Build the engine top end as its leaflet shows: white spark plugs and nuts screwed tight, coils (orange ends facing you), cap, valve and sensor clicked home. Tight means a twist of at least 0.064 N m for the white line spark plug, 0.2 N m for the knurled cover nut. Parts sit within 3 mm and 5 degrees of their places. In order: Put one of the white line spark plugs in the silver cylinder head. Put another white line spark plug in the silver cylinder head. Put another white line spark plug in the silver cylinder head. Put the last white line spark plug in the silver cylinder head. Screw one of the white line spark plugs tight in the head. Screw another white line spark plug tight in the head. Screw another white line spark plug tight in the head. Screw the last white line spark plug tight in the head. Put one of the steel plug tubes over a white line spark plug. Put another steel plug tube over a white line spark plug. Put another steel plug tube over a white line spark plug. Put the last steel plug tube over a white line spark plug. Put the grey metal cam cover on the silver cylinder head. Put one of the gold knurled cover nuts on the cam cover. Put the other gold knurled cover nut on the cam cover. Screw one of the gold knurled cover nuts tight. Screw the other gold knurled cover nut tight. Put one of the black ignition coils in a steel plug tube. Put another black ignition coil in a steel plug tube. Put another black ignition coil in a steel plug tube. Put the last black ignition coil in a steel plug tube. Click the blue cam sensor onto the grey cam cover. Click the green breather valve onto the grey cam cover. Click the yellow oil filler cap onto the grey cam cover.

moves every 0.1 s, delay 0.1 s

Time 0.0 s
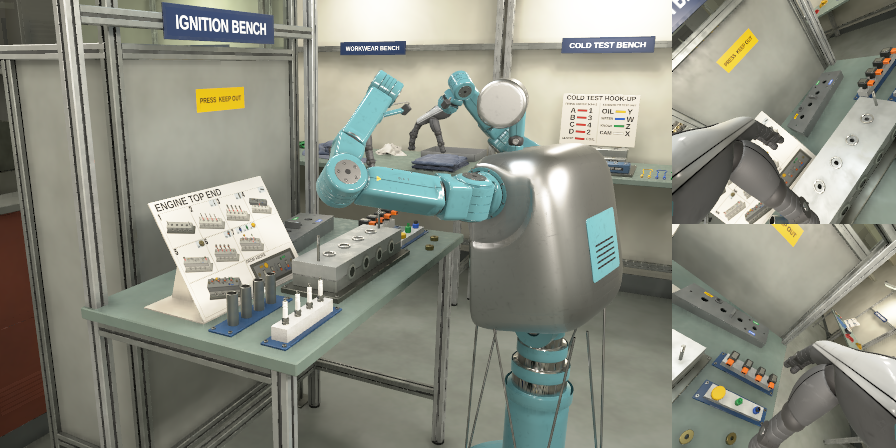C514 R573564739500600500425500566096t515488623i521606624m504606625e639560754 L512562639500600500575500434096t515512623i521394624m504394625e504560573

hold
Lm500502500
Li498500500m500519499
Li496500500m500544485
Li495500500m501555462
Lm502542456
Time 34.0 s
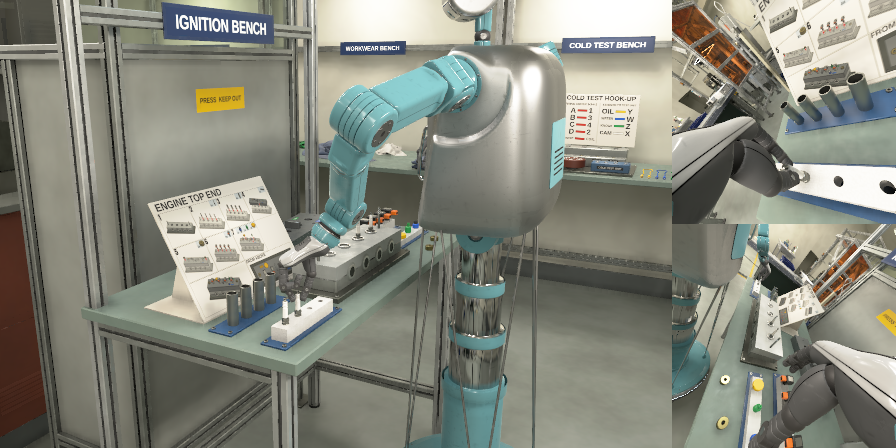C514 R583577749500600500414500448096t515488623i524605624m506606625e661497744 L479622567500600500598500520000t515465624i516444626m506456573e513523521

L500496500t501490497m501500497
L500489500m500500497
L500482501m500500497
L499478501m500500497
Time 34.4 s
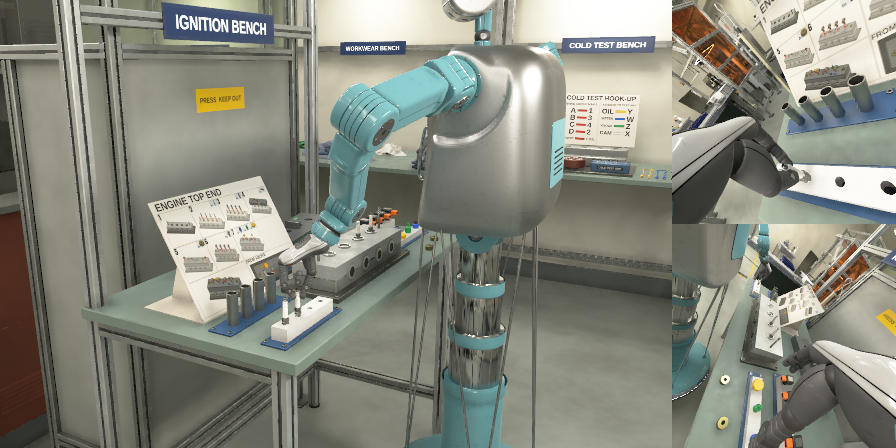C514 R583577749500600500414500448096t515488623i524605624m506606625e661497744 L479620567500600500598500520000t516464624i516444625m507456569e513522520

L497477502
L492477505501501498500i502510497m500500497
L485477510501503497500
L476477520501505496500t500491497m500500497
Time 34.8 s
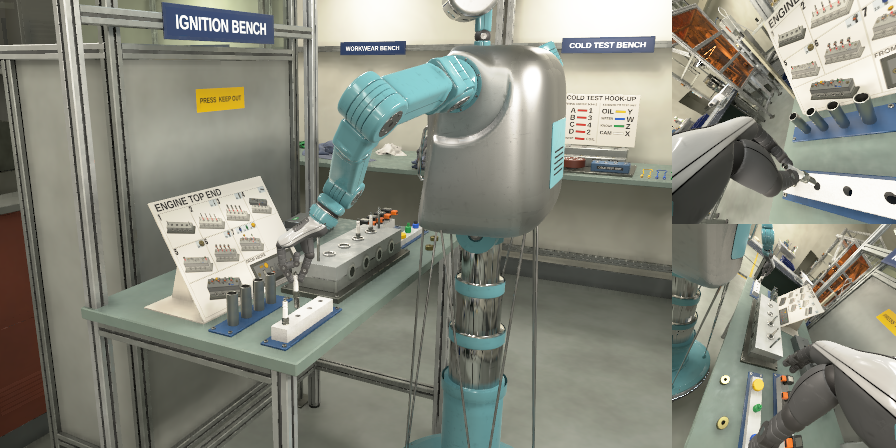C514 R583577749500600500414500448096t515488623i524605624m506606625e661497744 L478610568501600500598499519000t516464624i516444625m507456566e517517517

L471479531501506495500
L480485542500507494500
L494491551500507493500e469510526
L504495555500507493500
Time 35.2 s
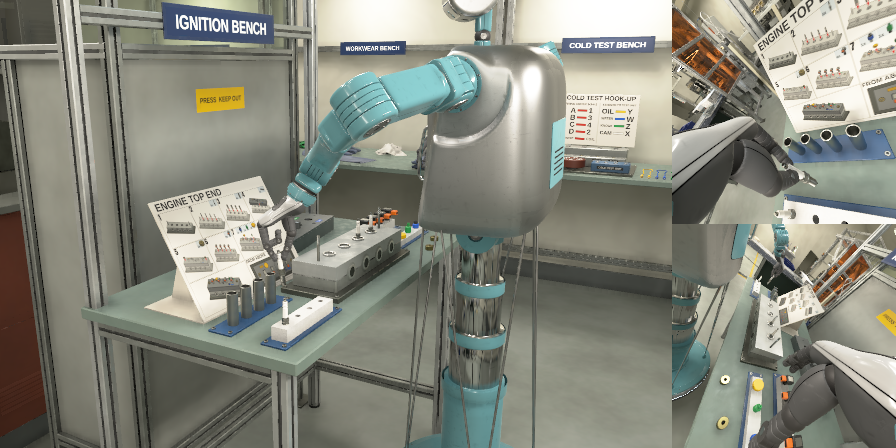C514 R583577749500600500414500448096t515488623i524605624m506606625e661497744 L469602581508600501599492511000t516464624i517444626m507456564e511518521

L508496555500507494500
L510498555500507494500
L510497555500507494500
L510497555500507494500
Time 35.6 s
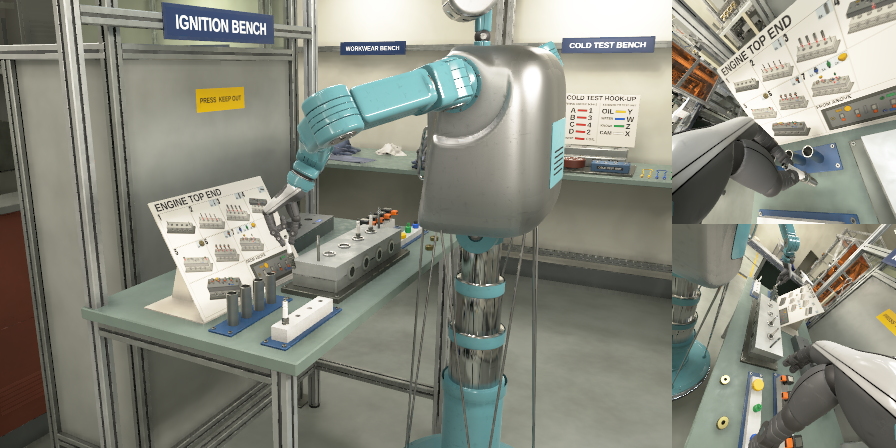C514 R583577749500600500414500448096t515488623i524605624m506606625e661497744 L472600604518598499598482501000t516464624i517444626m507456563e498523536

L510497555500507494500e477507547
L510497555500507494500e480505549
L510498555500507494500e484505550
L511498555500507494500
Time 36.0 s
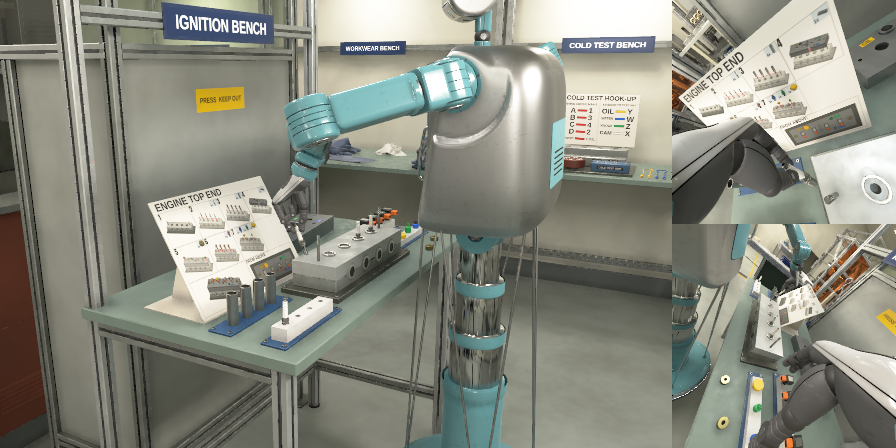C514 R583577749500600500414500448096t515488623i524605624m506606625e662497744 L477599628527596496596473491000t516464624i517444626m507456563e488527556

L513497553500507494500
L523497546500507494500
L534497535500508493500
L537499518499507494500e500502520
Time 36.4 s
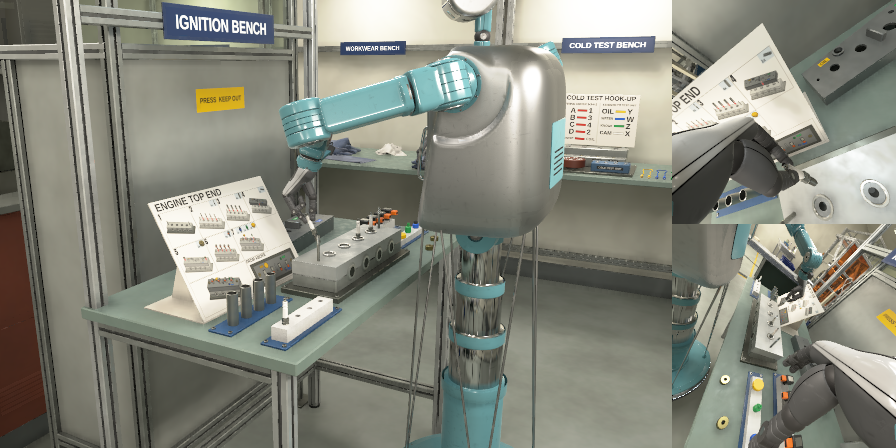C514 R583577749500600500414500448096t515488623i524605624m506606625e662497744 L484598650535593492591464481000t516464624i517444626m507456563e485530576

L532499504499505495500
L518499499500503497500
L506500499
hold
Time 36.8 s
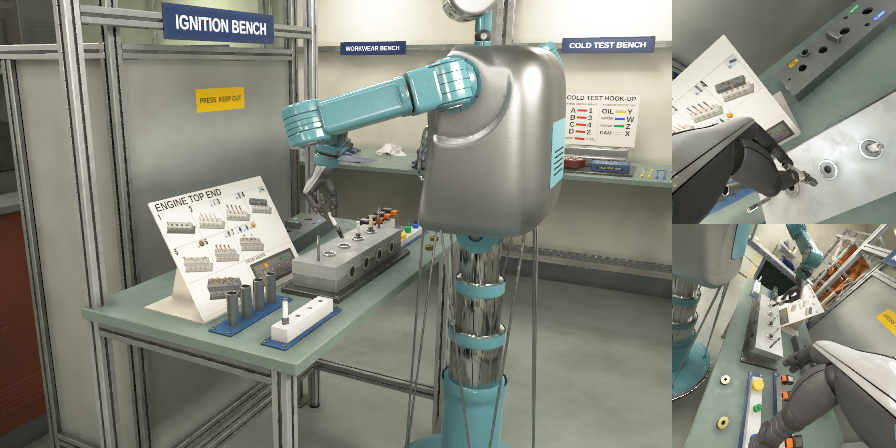C514 R583577749500600500414500448096t515488623i524605624m506606625e662497744 L497597654541591488587458474000t516464624i517444626m507456563e485531582

hold
L503505509500500502500
L506511517501500503500
L506514517501500503500
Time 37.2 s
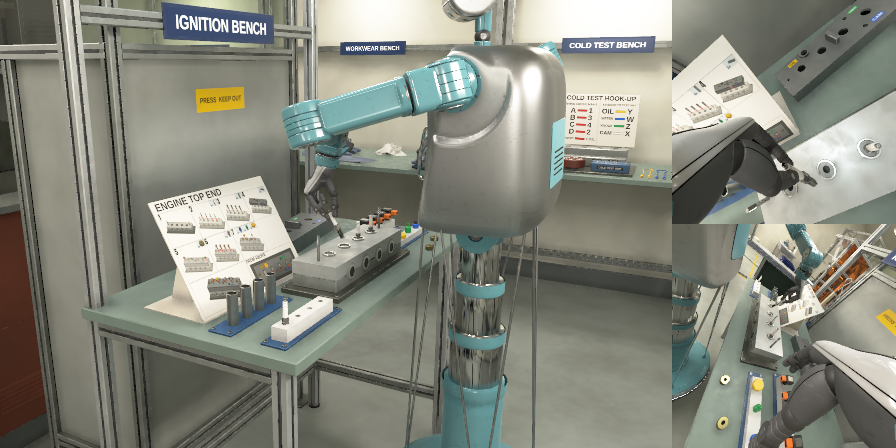C514 R583577749500600500414500448096t515488623i524605624m506606625e661497744 L497598655540591488587458474000t516464624i517444626m507456563e485531583

L504514511501499503500
L501511505
L500506502
L498503501
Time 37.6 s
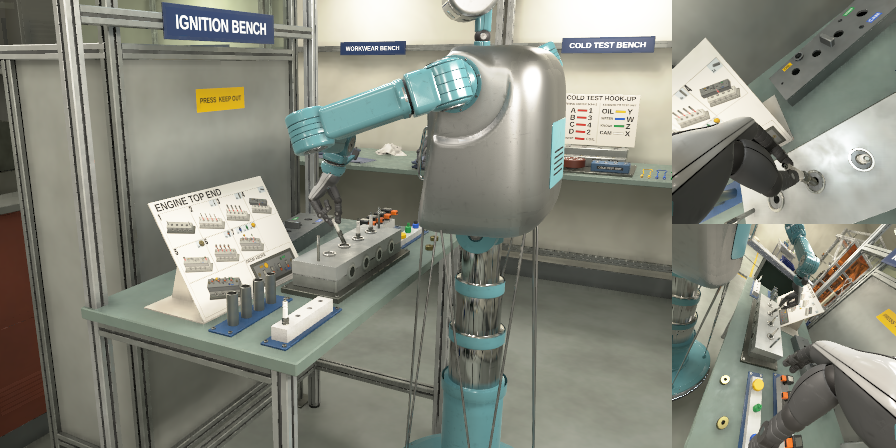C514 R583577749500600500414500448096t515488623i524605624m506606625e661497744 L499604661537593490589462474000t516464624i517444626m507456563e487535589

L496501501500500501500
L501500499502500506500
L508498497504500513500
L513498496505500516500
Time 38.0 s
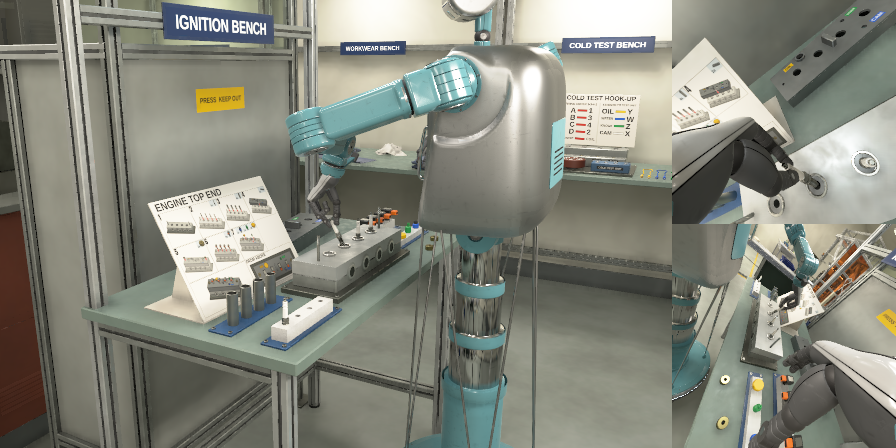C514 R583577749500600500414500448096t515488623i524605624m506606625e662497744 L498604661533594491590465474000t516464624i517444626m507456563e487536589

L514499497505500517500e502504507
L514500497504500517500e503505510
L513500497504500515500e505507511
L509500497503500509500
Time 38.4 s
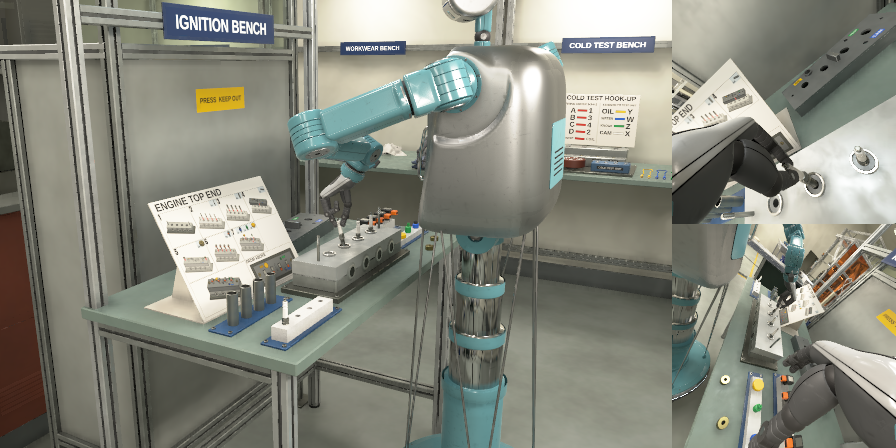C514 R583577749500600500414500448096t515488623i524605624m506606625e662497744 L503604659509600498596491472000t516464624i517444626m507456563e488538591

hold
hold
hold
L501504500
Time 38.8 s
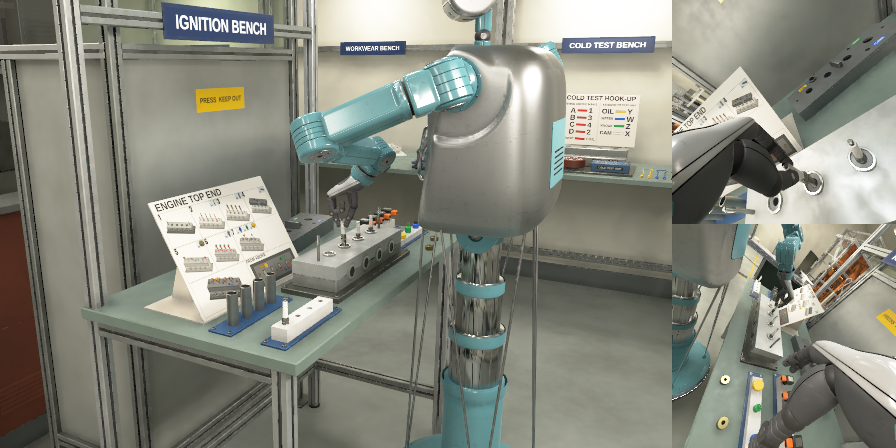C514 R583577749500600500414500448096t515488623i524605624m506606625e661497744 L505604659501600501596499472000t516464624i517444626m507456563e489539592

L502508500500500501500
L502511500
L502510500
L502506500
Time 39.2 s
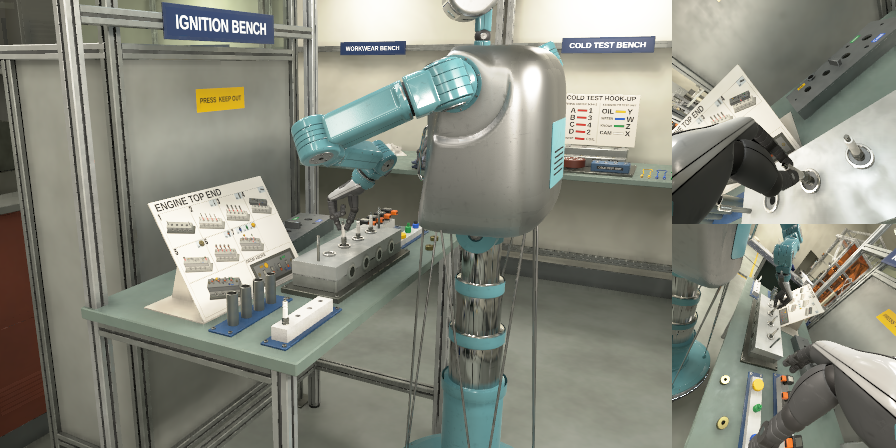C514 R583577749500600500414500448096t515488623i524605624m506606625e661497744 L505607659500600500596500472000t516464624i517444626m507456563e490541593

hold
hold
L499488499t501493498i501507497m500499499
L498477498t500498499i500502499m500499500
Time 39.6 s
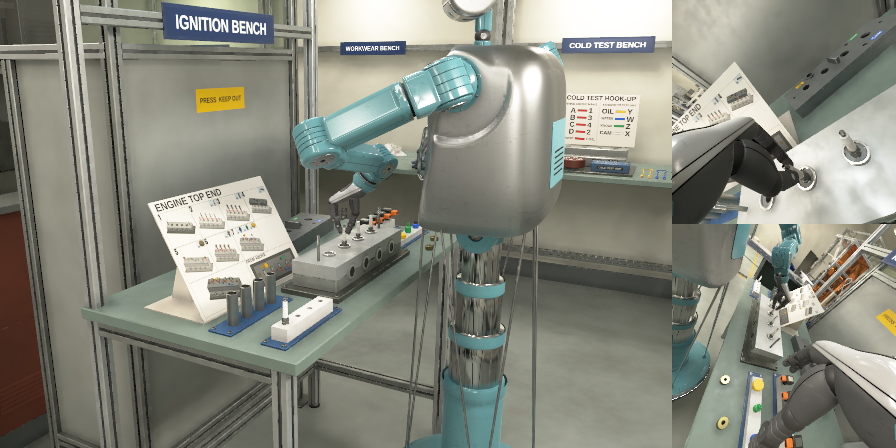C514 R583577749500600500414500448096t515488623i524605624m506606625e661497744 L506609659500600501596500472000t515465624i517445625m507456563e490542593

L492473492500499500500t500501500i500499500m500501500e491482492
L485477482499497500500t500502500m500501501
L476487470499495500500t500507501i499491501m500500502
L469495461500494500500t500508500i499490500m500500504
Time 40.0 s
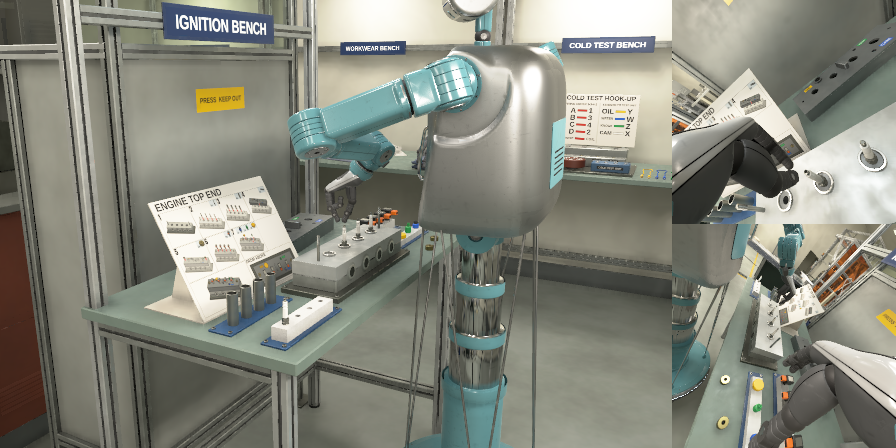C514 R583577749500600500414500448096t515488623i524605624m506606625e662497744 L503599655500600500596500474000t515465624i517445625m507456563e487536588

L465499457500494500500t500506500e498486449
L466499456500493500500t500503500i499495500m500501507e501484450
L468499455500493500500e506486450
L471500453500493500500m499500505e510486450
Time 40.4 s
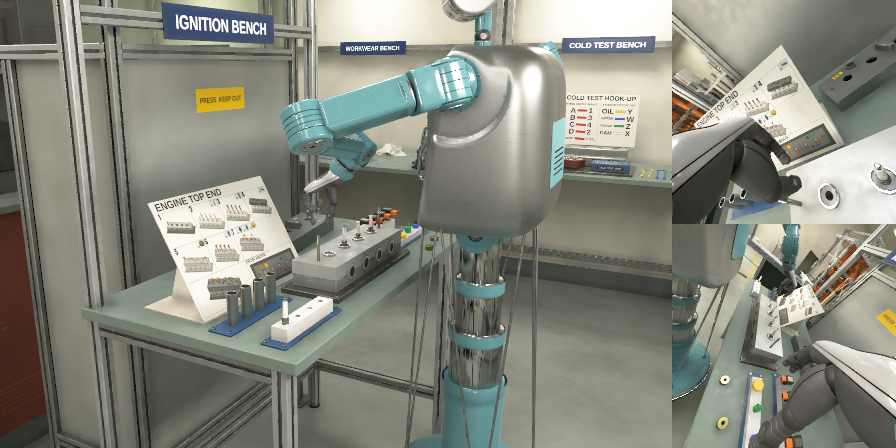C514 R583577749500600500414500448096t515488623i524605624m506606625e662497744 L488598637500600500599500483011t515472624i516435625m507456568e486530568

L475500451499493500500
L478500449499493500500m500500502
L482501448500493500500
L486501447500493500500m500500501
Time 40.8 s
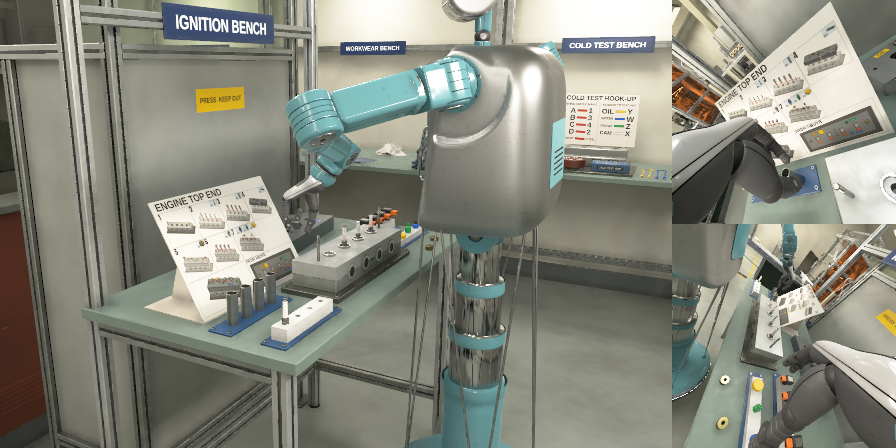C514 R583577749500600500414500448096t515488623i524605624m506606625e662497744 L477598617500600500600500493012t515472624i515434625m506457573e492525546

L490503446500493500500
L493505445500493500500
L497507445500493500500
L500508446500493500500
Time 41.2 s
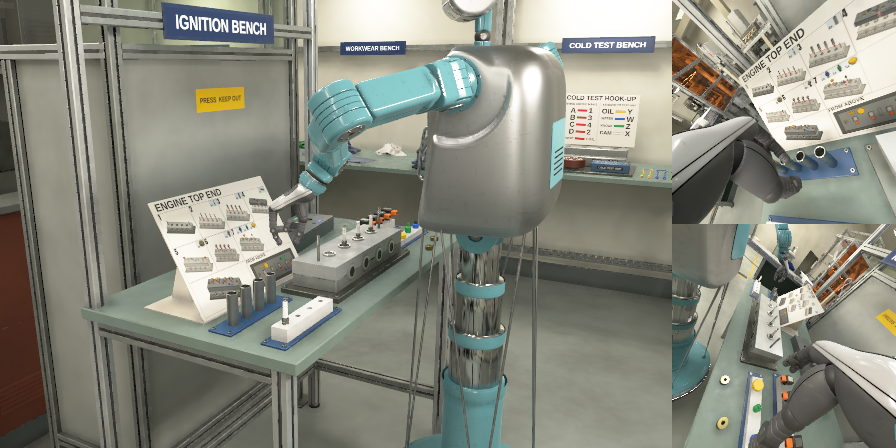C514 R583577749500600500414500448096t515488623i524605624m506606625e662497744 L472599593501600500600499503012t515472624i515434625m506457574e504520528

L502509446499493500500
L503510446499493500500
L504513448500493500500
L504516454500493500500
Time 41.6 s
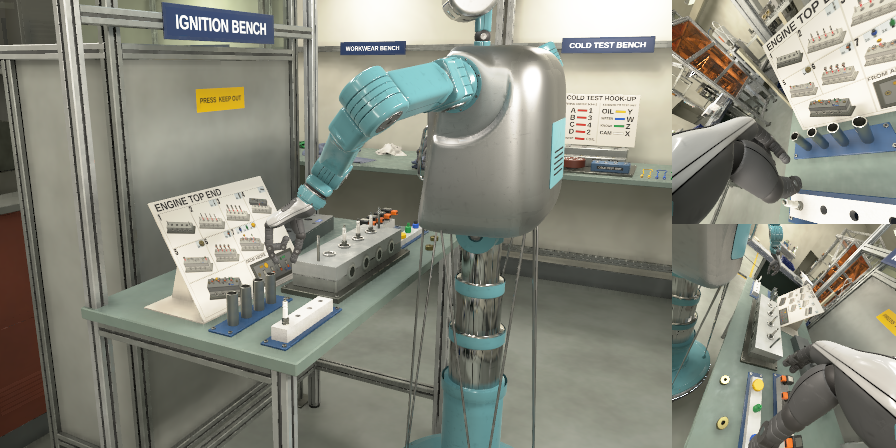C514 R583577749500600500414500448096t515488623i524605624m506606625e662497744 L473603570501600500599500514012t515472624i515434625m506457574e518514516

L502520470
L501521486
L500514496
L500505499
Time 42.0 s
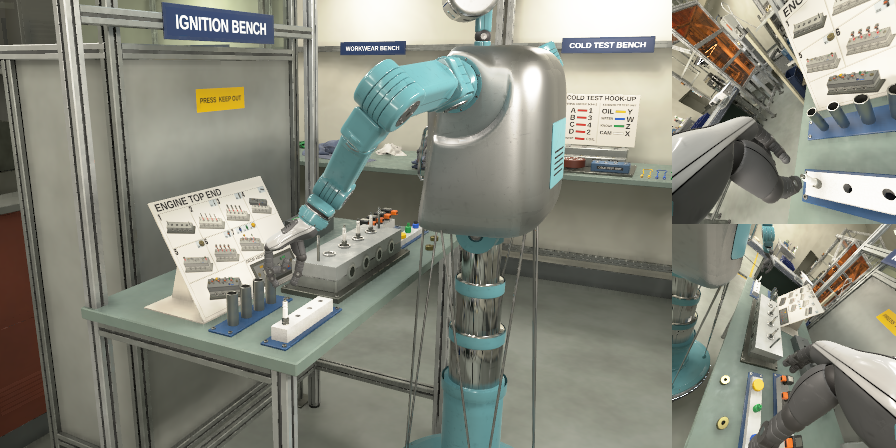C514 R583577749500600500414500448096t515488623i524605624m506606625e662497744 L474611557501600500598499520012t515472624i515434625m506457574e522513513

hold
hold
L500511501
L500522501
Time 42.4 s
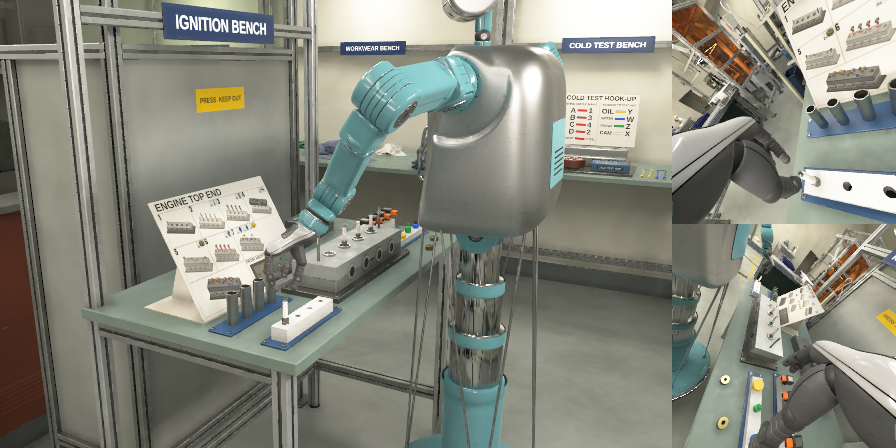C514 R583577749500600500414500448096t515488623i524605624m506606625e662497744 L474612556500600500598500520012t515472624i515434625m506457574e522513514

L500524500500500501500
L500520500
L500511500
L500504500
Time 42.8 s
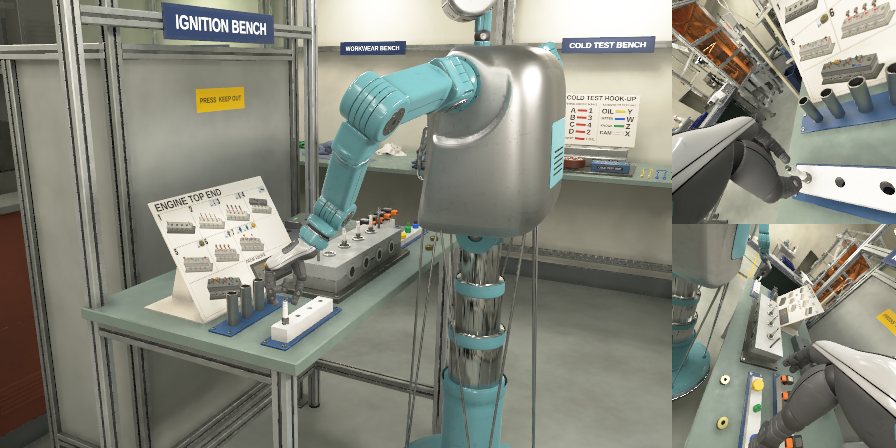C514 R583577749500600500414500448096t515488623i524605624m506606625e662497744 L474621556500600500598500520012t515472624i515434625m506457574e517518517

hold
hold
Rt500502501i500494501m500497500 Lt500498500i500502500
Rt500508501i500489501m500492500 Lt500496500i500505500
Rt500512501i500486501m500488500
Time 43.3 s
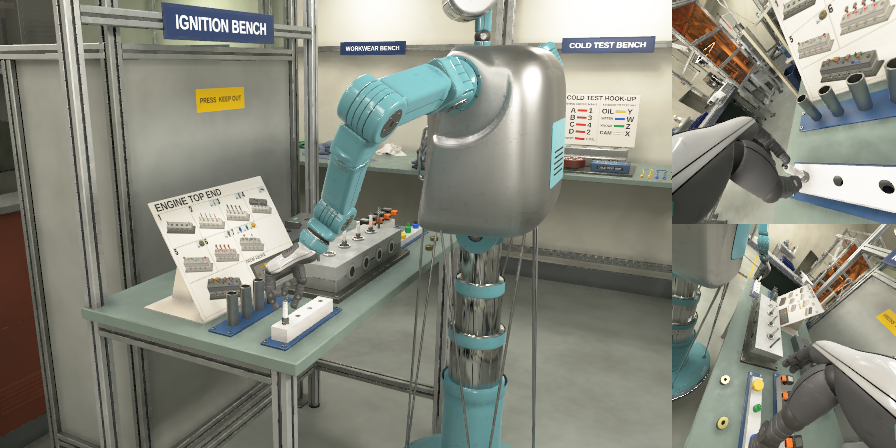C514 R583577749500600500414500448096t515489623i524602625m506605625e662497744 L474622556500600500598500520011t515471624i515435625m506457574e516518518

Rt500513501i500488500m500488500 Lt500497500i500505500
Ri500489500m500488500 Lt499497500i500505500
Rt500505499i500489500m500488500 Lt500497500i501505500
Rt500503498i500489500m500488500 Lt500497500i501505500
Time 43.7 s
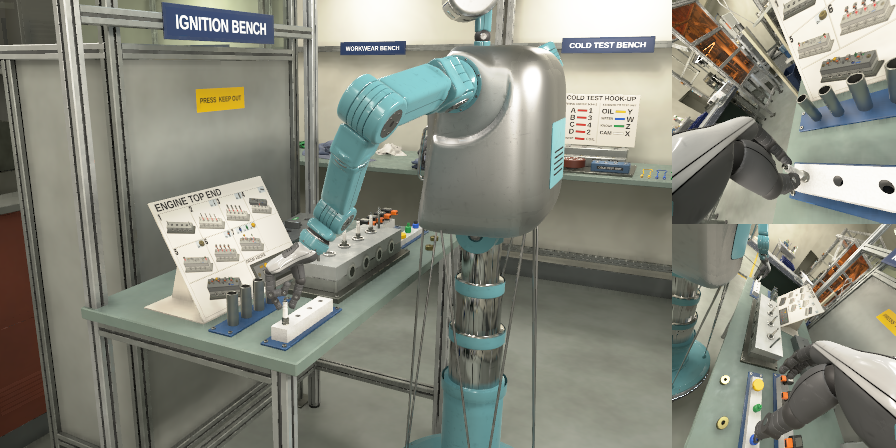C514 R583577749500600500414500448069t515503626i524586626m506589625e662497744 L474622556500600500598500520004t515467624i516441626m506457574e516518518

Rt500507499i500490500m501488500 Lt500497500i501505500
Rt500510500i500495500m501495500 Lt500501500i500502499
Rt500511500i500497500m500495500 Lt500496499i500505498m500500499
Rt500501500i500498500m500498500 Lt501492497i501508496m500500497
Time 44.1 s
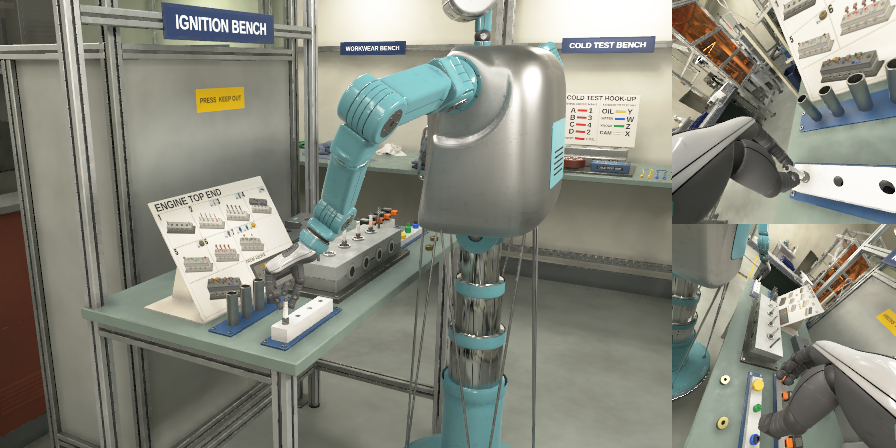C514 R583577749500600500414500448050t515511624i524575626m507577625e662497744 L474622556500600500598500520002t515467624i516444626m506457574e516518518

Rt500503499i500496499m500495499 Lt501489497i501509497
Rt500503500i500500499m500499500 Lm500500497
Rt500505500i500501500 Lm500500497
Rt500501500i500501500m500500501 Li502510496m500500497
